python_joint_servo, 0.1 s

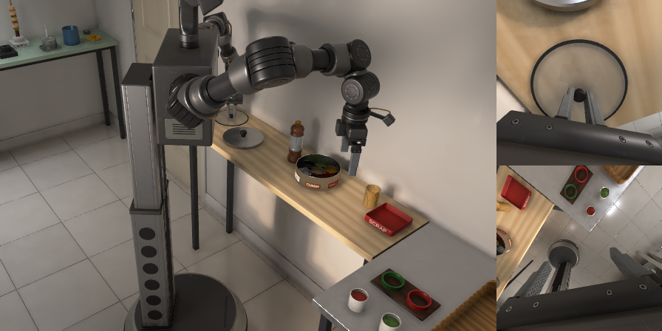R joints -39 141 42 95 -76 36 135, 516 -396 477, 0 0 -100, 0 -100 0, 110. L joints 59 86 -131 74 -19 13 -3, 175 736 18, 0 0 -100, -100 2 0, 20. Torso joints 927. Base. Camera 217 -1538 1185, 2 84 -54, 100 0 4
right.servo_j([-0.687, 2.463, 0.742, 1.665, -1.327, 0.626, 2.353])
right.gripper.move(0.110)
left.servo_j([1.031, 1.499, -2.278, 1.287, -0.337, 0.233, -0.054])
left.gripper.move(0.020)
torso.move(0.927)
base.move(0.000, 0.000, 0.000)

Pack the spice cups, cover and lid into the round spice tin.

right.servo_j([-0.683, 2.458, 0.741, 1.670, -1.328, 0.624, 2.353])
left.servo_j([1.154, 1.639, -2.162, 1.409, -0.575, 0.163, -0.173])
left.gripper.move(0.010)
